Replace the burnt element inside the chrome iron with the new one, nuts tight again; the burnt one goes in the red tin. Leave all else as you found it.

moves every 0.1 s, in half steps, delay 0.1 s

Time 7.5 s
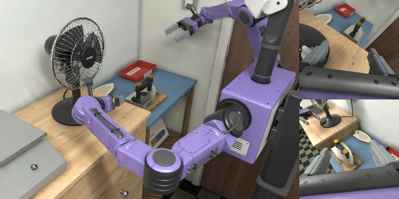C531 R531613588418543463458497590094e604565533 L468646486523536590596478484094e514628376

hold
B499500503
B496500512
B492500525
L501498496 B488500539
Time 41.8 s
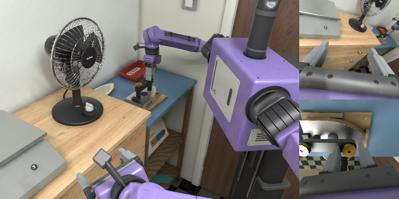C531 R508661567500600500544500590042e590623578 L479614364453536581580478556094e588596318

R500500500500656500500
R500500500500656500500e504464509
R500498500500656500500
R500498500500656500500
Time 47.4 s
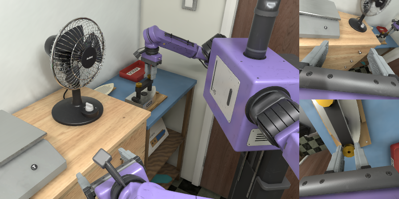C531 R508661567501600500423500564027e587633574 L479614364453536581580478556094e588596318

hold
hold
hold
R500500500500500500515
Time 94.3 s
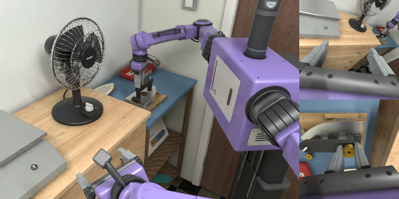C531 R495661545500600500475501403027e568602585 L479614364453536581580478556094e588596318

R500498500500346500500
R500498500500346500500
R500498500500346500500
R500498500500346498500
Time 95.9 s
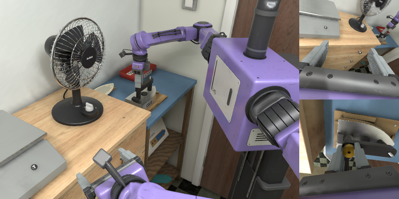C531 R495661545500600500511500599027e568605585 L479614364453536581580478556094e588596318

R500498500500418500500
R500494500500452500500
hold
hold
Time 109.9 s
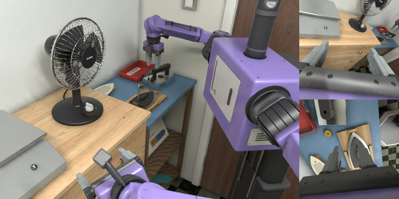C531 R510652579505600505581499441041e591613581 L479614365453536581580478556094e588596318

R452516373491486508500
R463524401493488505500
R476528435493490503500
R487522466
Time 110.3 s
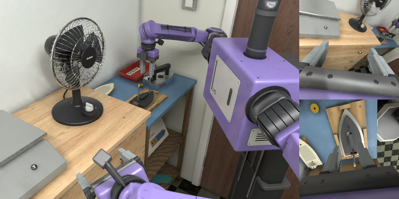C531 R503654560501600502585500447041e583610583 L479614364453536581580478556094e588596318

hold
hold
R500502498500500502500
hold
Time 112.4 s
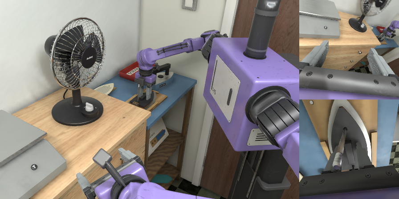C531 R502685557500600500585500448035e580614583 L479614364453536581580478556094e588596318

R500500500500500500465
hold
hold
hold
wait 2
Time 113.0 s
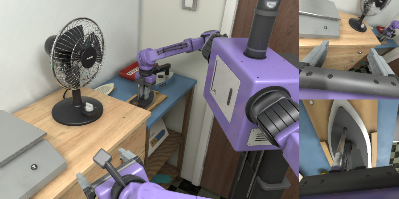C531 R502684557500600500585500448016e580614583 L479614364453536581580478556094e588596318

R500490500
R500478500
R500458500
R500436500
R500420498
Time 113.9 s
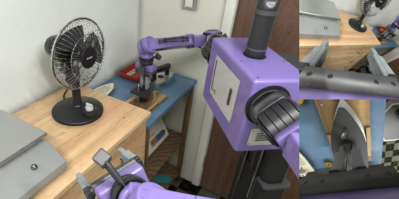C531 R502669557500600500585500448016e582612583 L478614365454536581580478556094e588596318

R500408498
R500420498
R500436498
R500458498
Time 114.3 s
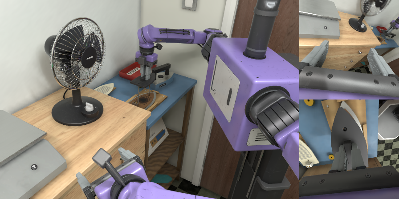C531 R502656557500600500585500448016e581611583 L478614365454536581580478556094e588596318

hold
hold
hold
hold
hold
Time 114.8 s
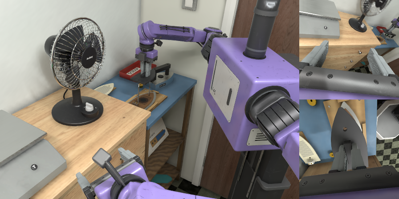C531 R502653557500600500585500448016e581610584 L478614365454536581580478556094e588596318

hold
R498486502
R491478508
R470480522
R447490534
R424510551
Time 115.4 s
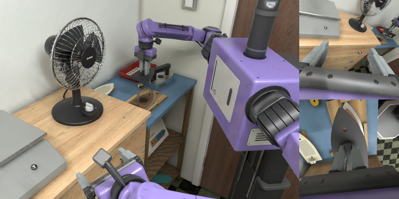C531 R500651559500600500585500448016e579609584 L479614365453536581580478556094e588596318

R412528561
R412546561
R419560558
R432576549
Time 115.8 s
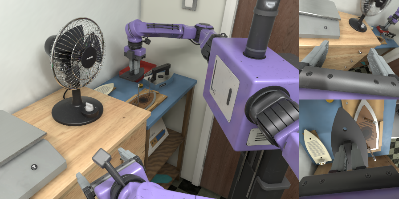C531 R487656568501600500585499448016e570606585 L478614365453536581580478556094e588596318

R443592541
R455610533
R468622524
R481616516
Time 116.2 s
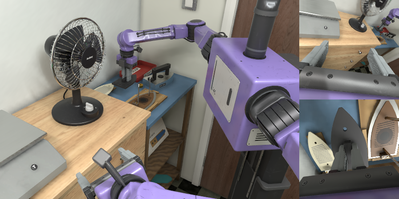C531 R477671574501600500585499448016e560602584 L478614365453536581580478556094e588596318

R492598510
R497570505
R500546500
R502528500
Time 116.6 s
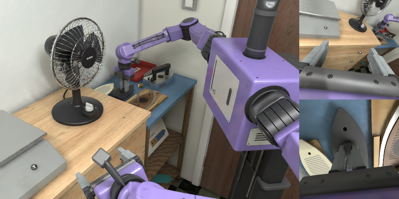C531 R475687576501600500585500448016e553601583 L478614365453536581580478556094e588596318

R502514498
R502506498
R502504498500500500519
hold
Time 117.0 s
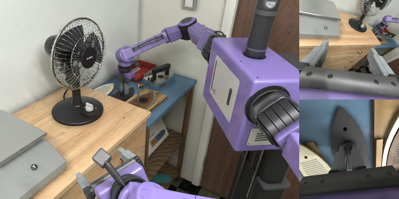C531 R475690576500600501585500448017e552600583 L478614365454536581580478556094e588596318

hold
hold
hold
hold
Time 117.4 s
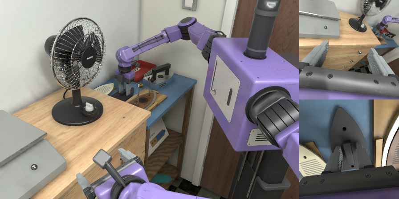C531 R476690575500600501585500448035e551600583 L479614364453536581580478556094e588596318

hold
R500484500
R500468500
R501440496
R506418489502500498500
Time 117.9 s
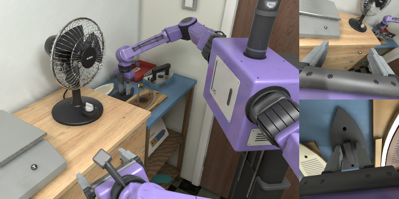C531 R476689576500600501585500448035e552600583 L479614364453536581580478556094e588596318

R512396467506500497500
R520388445507500495504
R528386421509500494500
R534392408509500494508
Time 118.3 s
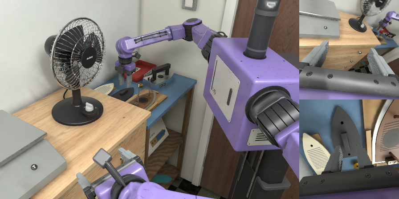C531 R477675572501600502585500448035e557601584 L479614365454536581580478556094e588596318

R538400397509500494500
R541410395509500494504
R541428393509500494500
R540450397509500492503
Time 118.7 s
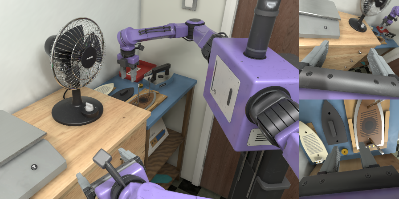C531 R482659557504600507585501448047e558601584 L479614364454536581580478556094e588596318

R534484408
R528518421505500495500
R522556441505500495500
R517582458507498495500
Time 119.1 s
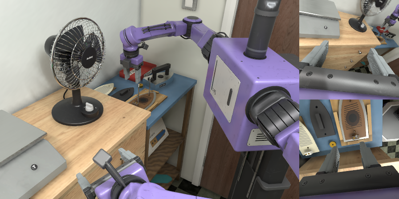C531 R488654542506599511585501448050e554598583 L479614364453536581580478556094e588596318

R512584475
R508570486504498497503
R503544495
hold
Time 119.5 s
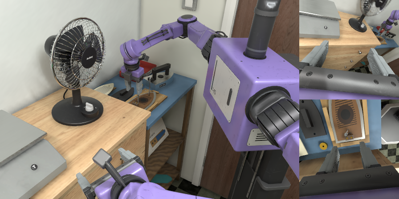C531 R490666537509599515586500448053e548597582 L478614364453536581580478556094e588596318

hold
hold
hold
hold
hold
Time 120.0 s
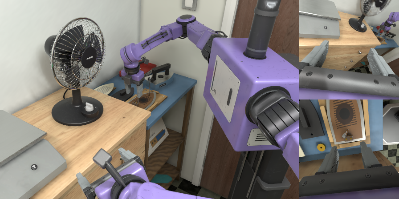C531 R490669537509599515586500448053e548597582 L479614364453536581580478556094e588596318

R503510504500502500497
R506524509500502500493
R509548517
R510568521
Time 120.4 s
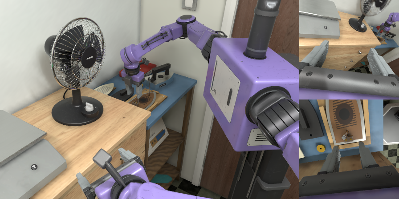C531 R490671537509599515585500448046e548597582 L479614364453536581580478556094e588596318

R509576517
R506572511
R503558506
R502544502
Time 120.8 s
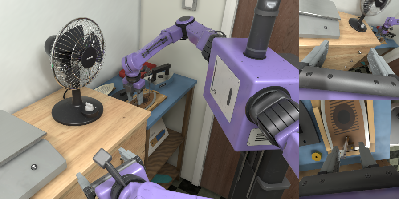C531 R492682540509598515585500448046e548598582 L479614365453536581580478556094e588596318

R500526500
hold
hold
hold
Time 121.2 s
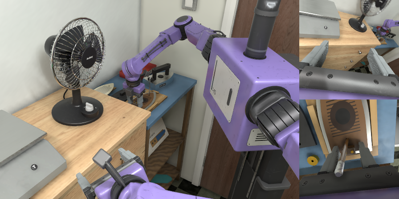C531 R492686540509598515585500448046e546598581 L479614364453536581580478556094e588596318

hold
R500500500500500500460
R500500500500500500460
R500500500500500500466
hold
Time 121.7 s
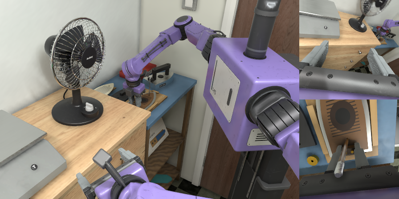C531 R492686540509599515585500448027e546598581 L479614364453536581580478556094e588596318

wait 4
R500490500
R500478500
R500458500
R500440500
R500424500
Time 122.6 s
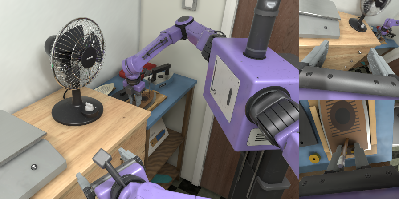C531 R492683540509599515585500448027e547599581 L478614365454536581580478556094e588596318

R500416500
R500412500
R500410500
R500410500
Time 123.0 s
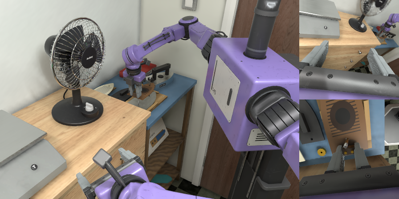C531 R492670540509599514585500448027e551599583 L479614364454536581580478556094e588596318

R500412500
R500426500
R500442500
R500464500
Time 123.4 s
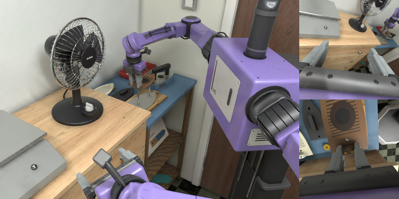C531 R491657540509599514585500448027e553598583 L479614364454536581580478556094e588596318

hold
hold
hold
hold
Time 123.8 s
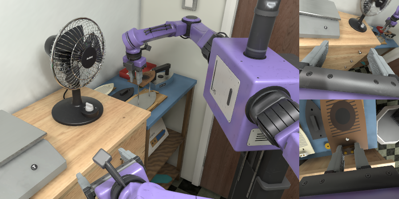C531 R491653540509599515585500448027e553598583 L479614365454536581580478556094e588596318

R500492508
R500484522
R496484554
R492490585
R489502614
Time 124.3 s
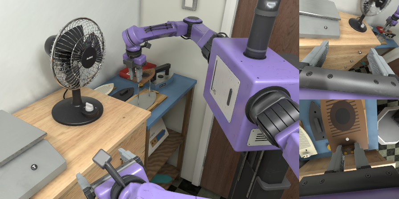C531 R491652544509599514585500448027e555599584 L479614364453536581580478556094e588596318

R486510633
R486518643
R487524647
R487528647e525512501
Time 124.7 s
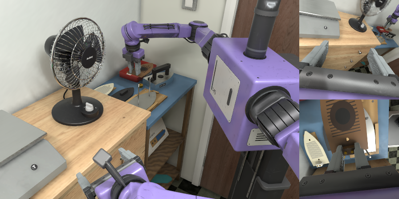C531 R489653564509599514585500448027e562604585 L479614365454536581580478556094e588596318

R487530647
R485532647
R485534647
R484536645
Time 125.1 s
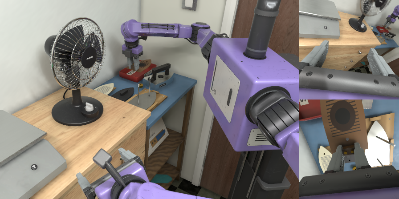C531 R487658586509599514585499448027e565605585 L479614364453536581580478556094e588596318

R484540643
R484544641
R485550639
R486558631
